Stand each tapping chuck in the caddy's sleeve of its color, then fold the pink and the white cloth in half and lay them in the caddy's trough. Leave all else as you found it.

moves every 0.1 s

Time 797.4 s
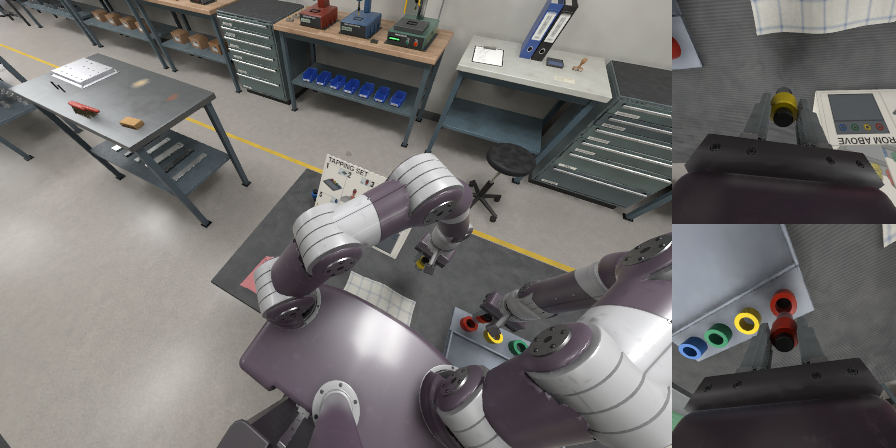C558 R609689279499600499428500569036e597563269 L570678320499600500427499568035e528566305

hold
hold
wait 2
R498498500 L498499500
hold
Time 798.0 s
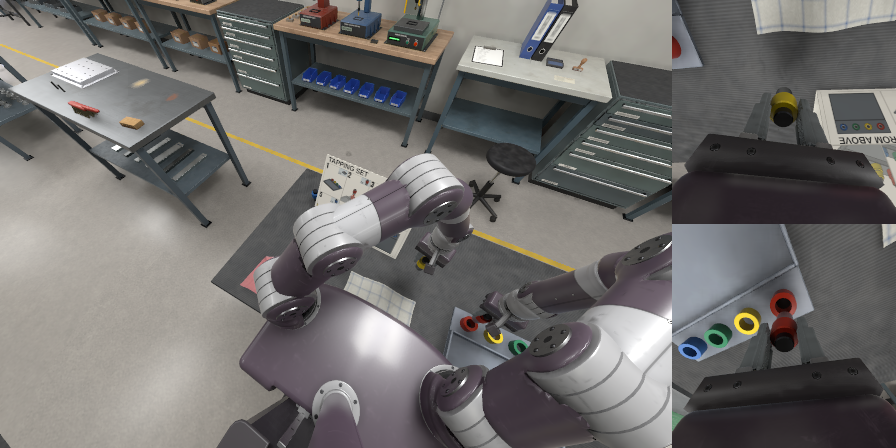C558 R609689279499600499428500569036e597563269 L570678321499600500427500569035e528566305

hold
R498498500 L498498500
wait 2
R494504495
R491510491
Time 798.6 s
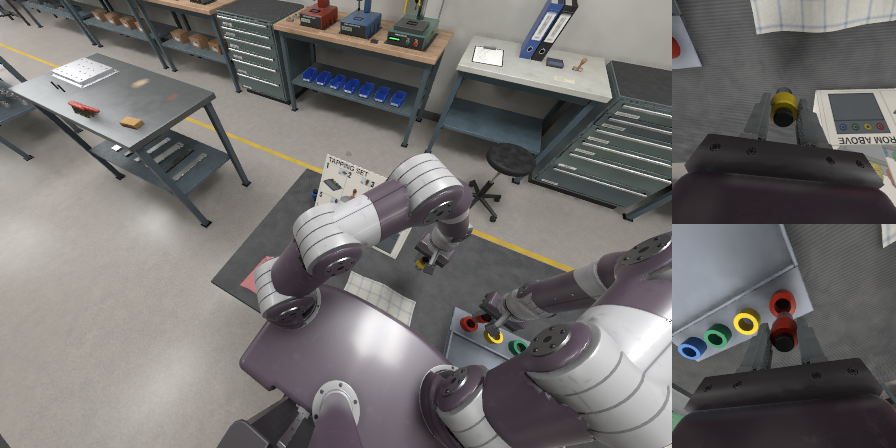C558 R608689278499600499428500569036e597563269 L570678321499600500427500569035e529566305

R492510492
R497507497
R499508500
R499509500
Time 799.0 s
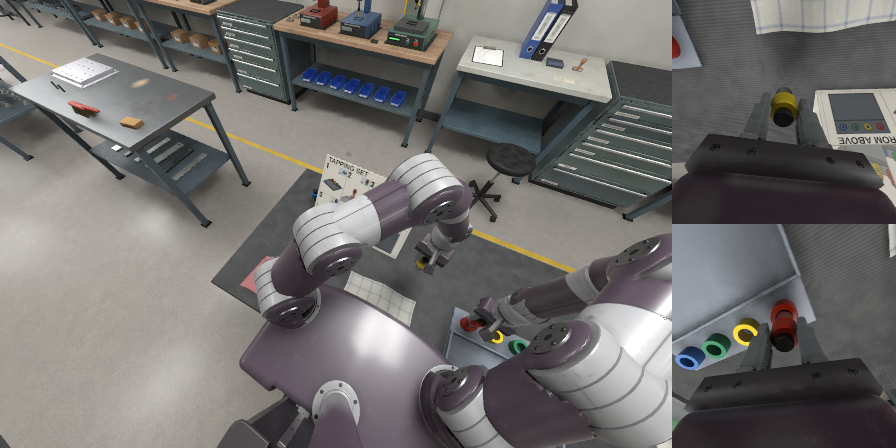C558 R607693276499600499428500569036e599567270 L570678321499600500427500569035e529566305

R499506500
hold
hold
hold
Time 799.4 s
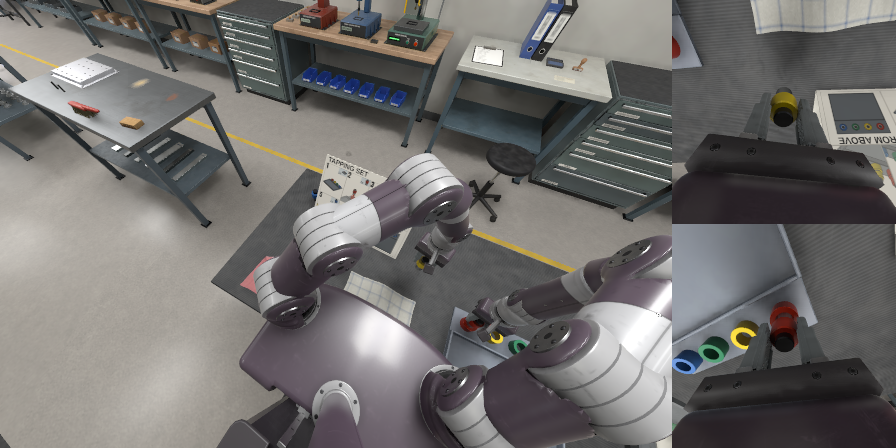C558 R607696276499600499428500569036e599569271 L570678321499600500427500569035e528566305

hold
R498503500
R498508500
R499511500e500513500 Le501500500
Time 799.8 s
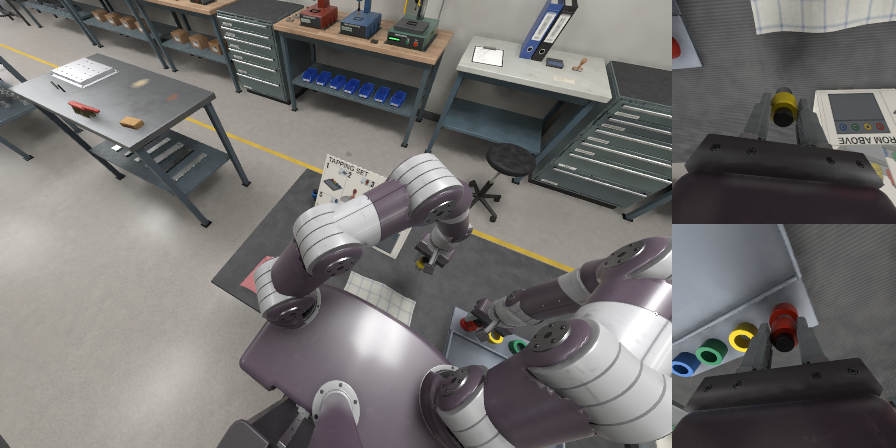C558 R607698277499600499428500569036e600571271 L570678321499600500427500569035e529566305

R498511500500500499528e499512499 Le502500500
R498506500
hold
hold
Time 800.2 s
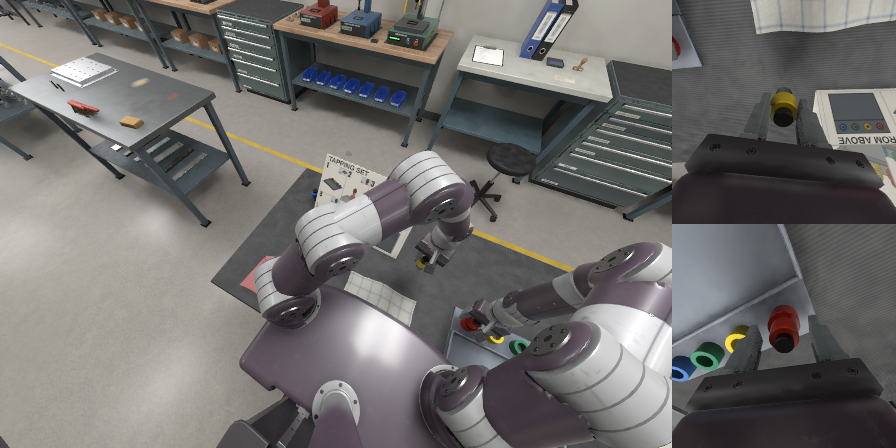C558 R607700277500600499427500569064e599574270 L570677321499600500427500569035e529565305

hold
hold
R499492499e502493501 Le500499500
R499484499e502485501 Le499499500
R499474500
